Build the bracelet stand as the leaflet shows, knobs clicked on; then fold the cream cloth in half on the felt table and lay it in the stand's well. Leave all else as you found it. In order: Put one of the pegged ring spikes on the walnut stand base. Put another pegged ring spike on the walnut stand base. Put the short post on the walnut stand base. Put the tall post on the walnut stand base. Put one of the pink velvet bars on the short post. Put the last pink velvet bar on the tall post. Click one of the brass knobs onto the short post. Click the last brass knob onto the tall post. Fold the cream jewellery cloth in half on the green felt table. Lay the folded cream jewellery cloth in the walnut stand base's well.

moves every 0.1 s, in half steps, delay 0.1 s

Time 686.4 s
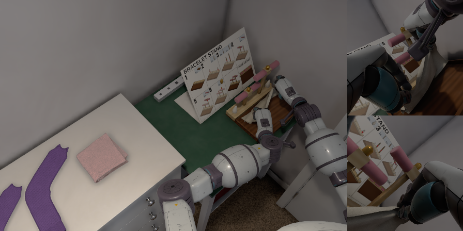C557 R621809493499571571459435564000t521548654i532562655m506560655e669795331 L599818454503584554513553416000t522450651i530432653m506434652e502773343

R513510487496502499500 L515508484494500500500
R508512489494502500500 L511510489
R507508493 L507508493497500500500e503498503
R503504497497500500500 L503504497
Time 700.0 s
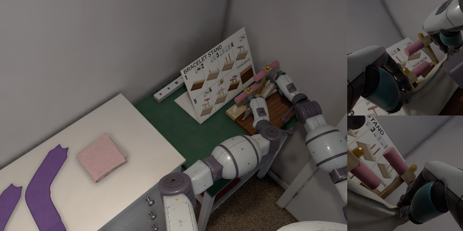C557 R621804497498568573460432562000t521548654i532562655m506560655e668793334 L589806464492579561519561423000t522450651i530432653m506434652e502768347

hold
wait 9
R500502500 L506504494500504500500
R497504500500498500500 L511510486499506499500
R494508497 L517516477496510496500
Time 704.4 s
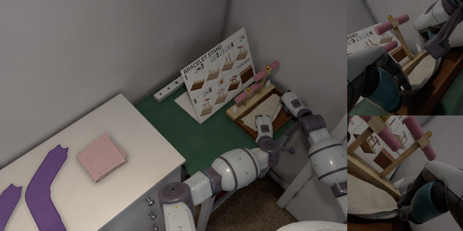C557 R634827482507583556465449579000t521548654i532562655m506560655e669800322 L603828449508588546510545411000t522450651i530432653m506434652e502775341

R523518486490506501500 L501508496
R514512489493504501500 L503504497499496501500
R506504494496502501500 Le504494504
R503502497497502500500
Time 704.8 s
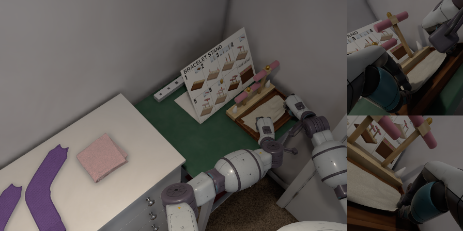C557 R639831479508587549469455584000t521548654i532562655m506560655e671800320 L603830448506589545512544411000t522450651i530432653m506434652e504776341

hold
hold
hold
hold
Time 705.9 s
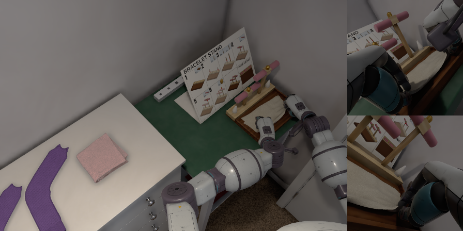C557 R639831478509587548469456584009t521543653i530572655m506574654e670800320 L603830448505589545512544411014t521458652i530425654m506423654e504775342

Rt500495500i500505500
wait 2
Rt500501500i500499500
R500496500 L500496500
R503482494497500500500 L504484496499500499500
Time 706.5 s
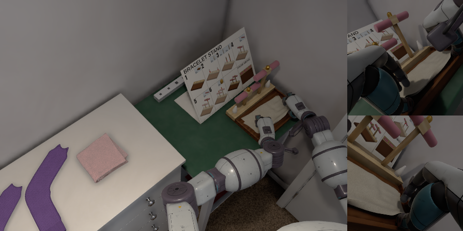C557 R639831478509587548469456584025t521535653i530581655m506580654e670800320 L603830448505589545512544411024t521464653i530420654m505420654e504775342

R507464490496502499500 L508466489496500499500
R508444489490504499500 L510446484492494500500
R506430489483504500500 L506434483487486502500e510472521
R497418494480504500500 L496434484483480503500e509450537
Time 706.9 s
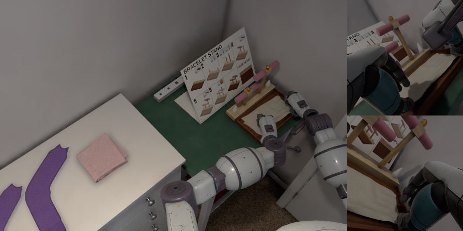C557 R640823476510589544470460587024t521536653i530580655m506580654e673798322 L605822446505591542515540410024t521464653i530420654m505420654e504773343

R489418497479504502500 L484438487483478506500e509444540
R480422500479504502500 L473452487483476506500e509458528
R479418502483502503500 L467458488486474506500e507462524
R479424502486502503500 L467464488487476507500e504456527
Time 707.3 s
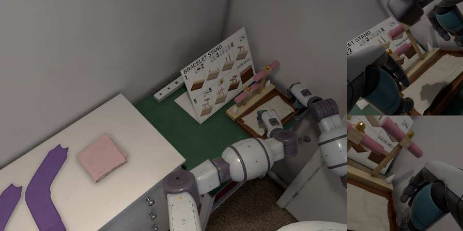C557 R638807475510594532473472592024t521536653i530580655m506580654e674792331 L601811442497595532528531409024t521464653i530420654m505420654e505764350

R480436500487500504500 L472468489490480507500e506462523
R484450502490500501500 L477476492492484506500e507478513
R489464503493500501500 L483482494493486504500e507488507
R493480501 L491492497
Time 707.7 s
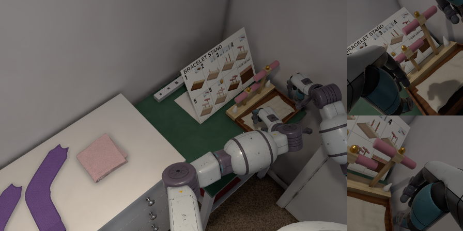C557 R634795475509597524474479594024t521536653i530580655m506580654e673788338 L595805440491596525539527412024t521464653i530420654m505420654e506759353

hold
L499498501
hold
hold
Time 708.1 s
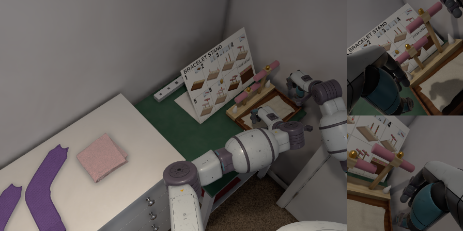C557 R633793475508597523474480594024t521536653i530580655m506580654e673787339 L595805439489597524540526412024t521464653i530420654m505420654e506759353

Lt505498501i501495501m500499500
Lt534482497i502473502m500485504
Lt557461482i504438491m500444504
Lt557440462i506423475m500410485
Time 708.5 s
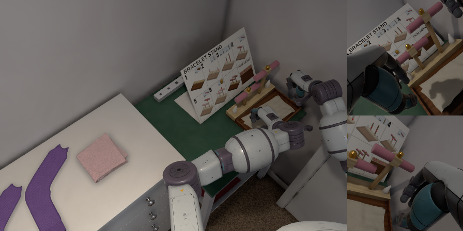C557 R633793475508597523474479594024t521536653i530580655m506580654e673787339 L594805439489597524540526412033t555449650i532390656m505399660e506758353

Lt527432448i506434465m501415471
Lt495444455i504465475m501447468
Lt489469473i502486486
Lt493491492i499500501m500495495
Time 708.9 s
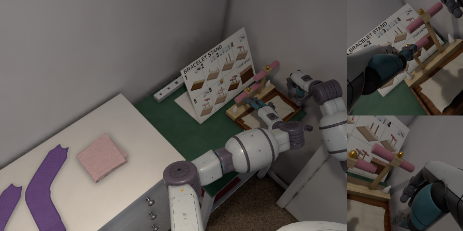C557 R633793475508597523474479594024t521536653i530580655m506580654e673787339 L594804439489597524540526412039t582380597i537327624m506315631e506758353

Lt499508506i492527522m499526519
Lt492526516i487568536m499585525
Lt478542515i491598527m501622486
Lt463552503i497584509m503599449
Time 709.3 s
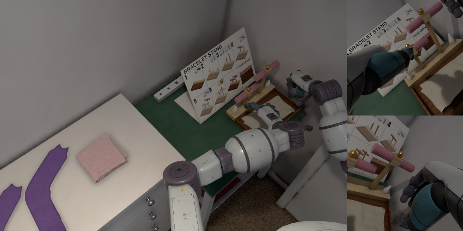C557 R633793475508597523474479594024t521536653i530580655m506580654e673787339 L594805439489597524540526412000t568399609i525388658m507398651e506758353

Lt463545494i500548497m501547447
Lt474529491i500516497m500509473
Lt488511494m501502490
Lt495503496m501501494
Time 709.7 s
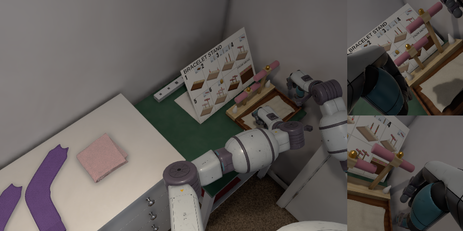C557 R633793475508597523474479594024t521536653i530580655m506580654e673787339 L594805439489597524540526412000t532444602i525435655m508444597e506758353

L497506506t498501498i500503499
L493516516503502500500t498501498i500504499
L488528530506504503500
L483540540507506504500i500503499
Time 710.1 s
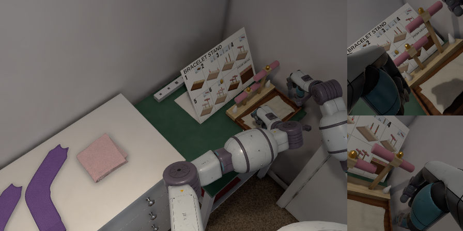C557 R633793475508597523474479594024t521536653i530580655m506580654e673787339 L593807442489596525540527412000t530445600i525438654m509446593e506759353

L481546545509506503500
L479552544511508503500e494508494
L479554541511508503500i500502500e497508494
L481556540e504510493
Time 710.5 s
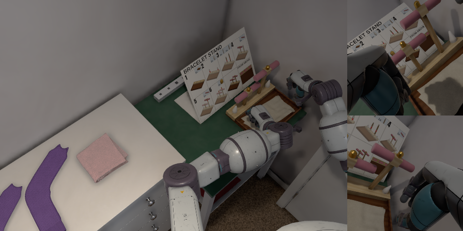C557 R633793475508597523474479594024t521536653i530580655m506580654e673787339 L589816451487594531535533412000t530445600i526440654m509446593e506760352

L485558533i500501500e510516493
L486554526e511516494
L489544517
R500498500 L492532511
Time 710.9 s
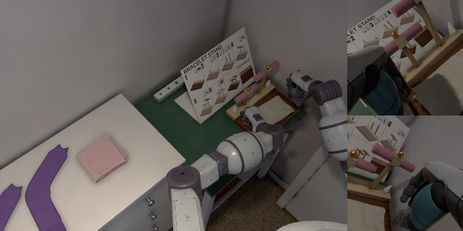C557 R633794475508597523474480594024t521536653i530580655m506580654e673788339 L586827457487594533534535413000t529445600i526440654m509446593e508763351

L497520506
hold
hold
L500500500
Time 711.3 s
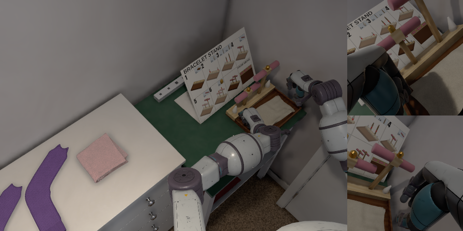C557 R633793475508597523474479594024t521536653i530580655m506580654e673788339 L585830458488594533534535413000t529445600i526441654m509446593e509764350

hold
hold
hold
L501500501507500504500
L504502501514500506500
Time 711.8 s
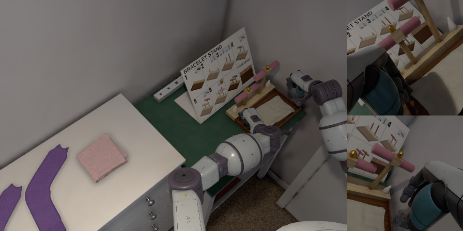C557 R633793475508597523474479594024t521536653i530580655m506580654e673788339 L585831458488594533534535413000t529445600i526441654m509446593e509764350

L506506500518502507500
L504504501520502508500
L503504500518500507500
L503504500513500504500
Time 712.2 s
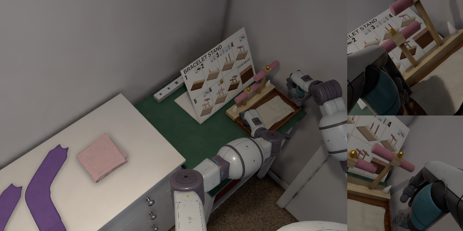C557 R633793475508597523474479594024t521536653i530580655m506580654e673788339 L586831459483588545530548418000t529445600i526441654m509446593e511766349

Le506512491
hold
L500500500501500501500
hold
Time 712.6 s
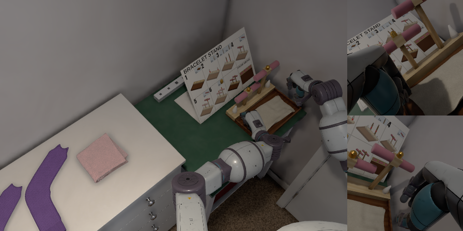C557 R633793475508597523474479594024t521536653i530580655m506580654e673787339 L586831459482586548530551420000t529445600i526441654m509446593e512768348

hold
L500500500
hold
L500502500
hold
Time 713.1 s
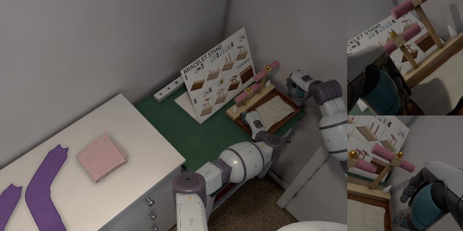C557 R633793475508597523474479594024t521536653i530580655m506580654e673787339 L586831459481585549530552420000t529445600i526441654m509446593e512768347

L499502501
L497502503
L494502506
L494502509
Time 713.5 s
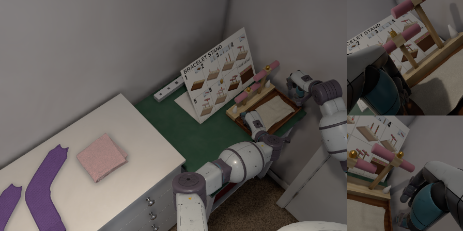C557 R633793475508597523474479594024t521536653i530580655m506580654e673787339 L586832460481585549530552420000t529445600i526441654m509446593e512768347

L494502509
L496502507
L494502506
L494502506
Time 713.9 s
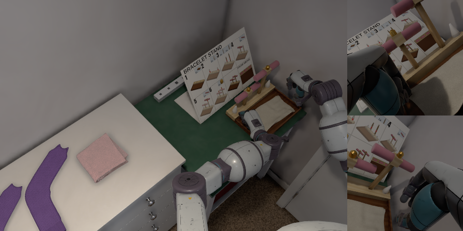C557 R633793475508597523474479594024t521536653i530580655m506580654e673787339 L585832461481585549530552420000t529445600i526441654m509446593e512768348

L494502506
hold
hold
hold
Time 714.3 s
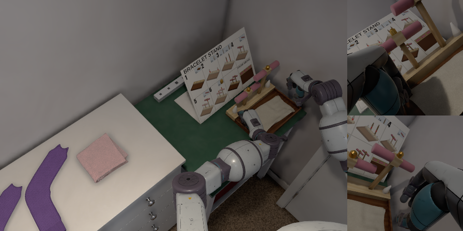C557 R633793475508597523474479594024t521536653i530580655m506580654e673787339 L584832462481585549530552420000t529445600i526441654m509446593e512768348

L504496496
L507494490
L510496487
L510500487
L508504491
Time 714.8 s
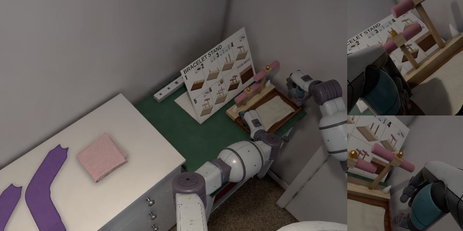C557 R633793475508597523474479594024t521536653i530580655m506580654e673787339 L585832460481585549530552420000t529445600i526441654m509446593e512768347

L506506494
hold
hold
hold
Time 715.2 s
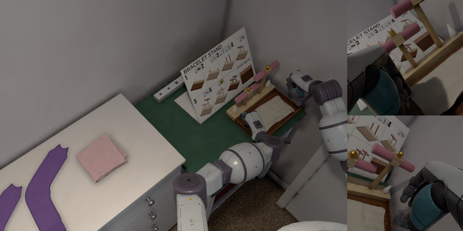C557 R633793475508597523474479594024t521536653i530580655m506580654e673787339 L586832459481585549530552420000t529445600i526441654m509446593e513769347

hold
L500504500
L500506500
L500506500
L500504500
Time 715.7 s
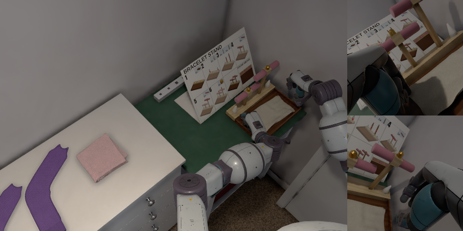C557 R633793475508597523474479594024t521536653i530580655m506580654e673787339 L586833459481585549530552420000t529445600i526440654m509446593e513769347

L500504500
hold
L500504500
Li500501500
hold
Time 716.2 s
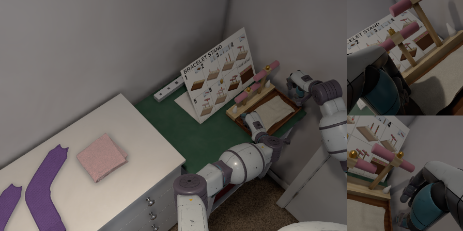C557 R633793475508597523474479594024t521536653i530580655m506580654e673787339 L587833459481585549530552420000t529445600i526440654m509446593e513769347

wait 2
L497502503
L494502506
L493502507
L493502507
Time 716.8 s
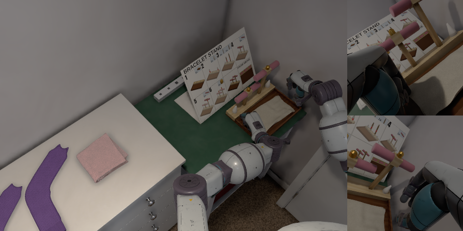C557 R633793475508597523474479594024t521536653i530580655m506580654e673787339 L586833459481585549530552420000t529445600i526440654m509446593e513769347

L493502507
L493502507
L492502509
L494502509
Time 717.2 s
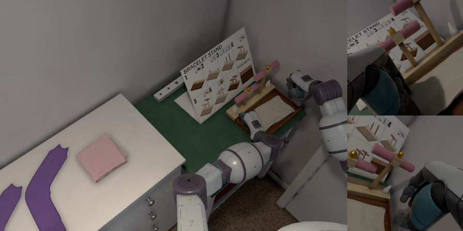C557 R633793475508597523474479594024t521536653i530580655m506580654e673787339 L585833460481585549530552420000t529445600i526440654m509446593e513769347

L493502507
hold
hold
hold
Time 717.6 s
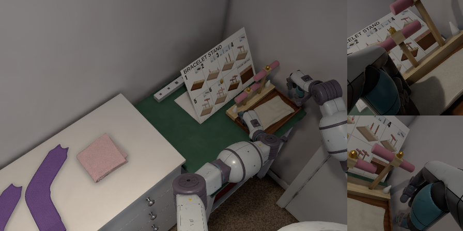C557 R633793475508597523474479594024t521536653i530580655m506580654e673787339 L584833462481585549530552420000t529445600i526440654m509446593e512769347

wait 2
L499502504
L497502506
L496502507
L493502507
L493502507
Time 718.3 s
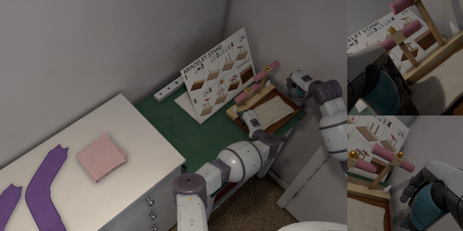C557 R633793475508597523474479594024t521536653i530580655m506580654e673787339 L584833462481585549530552420000t529445600i526440654m509446593e513769347

L493502507
L496502507
L496502507
hold
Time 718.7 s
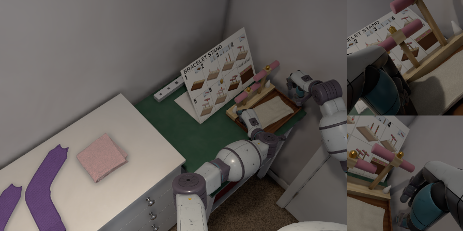C557 R633793475508597523474479594024t521536653i530580655m506580654e673787339 L583833464481585549530552420000t529445600i526440654m509446593e513769347

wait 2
L500502500
L503502497
L506502494
L507502493
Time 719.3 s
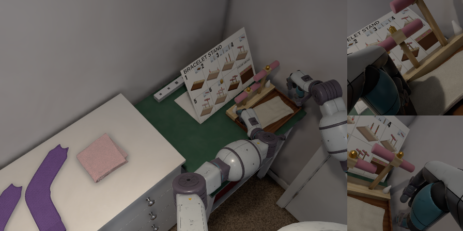C557 R633793475508597523474479594024t521536653i530580655m506580654e673787339 L583833464481585549530552420000t529445600i526440654m509446593e513769347

L507502493
L506502491i500502499
L507502490
L507502493
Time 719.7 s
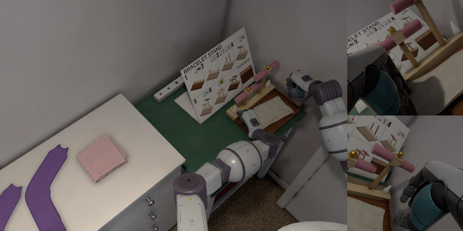C557 R633793475508597523474479594024t521536653i530580655m506580654e673787339 L584833462481585549530552420000t529445600i526440654m509446593e513769347

L506502494i500501500
hold
hold
hold
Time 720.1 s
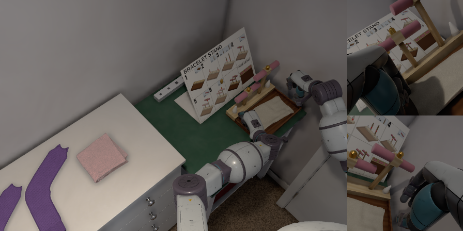C557 R633793475508597523474479594024t521536653i530580655m506580654e673787339 L585833461481585549530552420000t529446600i526440654m509446593e513770346

L503502497
L504502496i500502499
L506502494
L506498494
R501498499 L507482493i500501499
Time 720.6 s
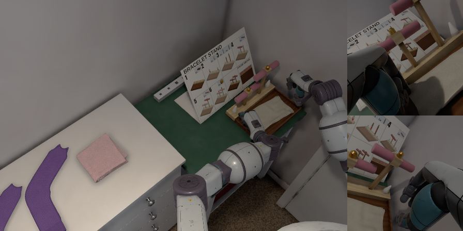C557 R633793475508597523474479594024t521536653i530580655m506580654e673787339 L585833461481585549530552420000t529446600i526440654m509446593e513770346

R500494494 L506462489499500499500
R497488489499500501500 L508440477494498497500i500499500e475482512
R491486483497498503500 L511432460489496494500e472480512
R490484479497496503500 L515430448484496493500e475484509
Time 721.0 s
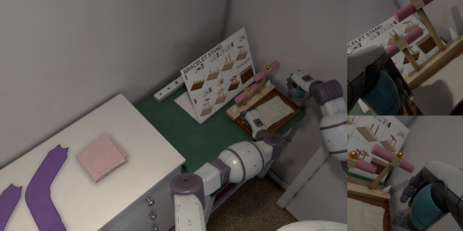C557 R633792474508597523474480594024t521536653i530580655m506580654e673787339 L587825457482587547531550419000t529446600i526441653m509446593e508767348

R490484473497496503500 L514432440482494493500i500498501e477490506
R486486466497496503500 L509438433480494495500e477494503
R483488461496494504500 L502444429483494494500i500499500e475496500
R481486456494492506500 L487448428484494496500i500501500e467498496
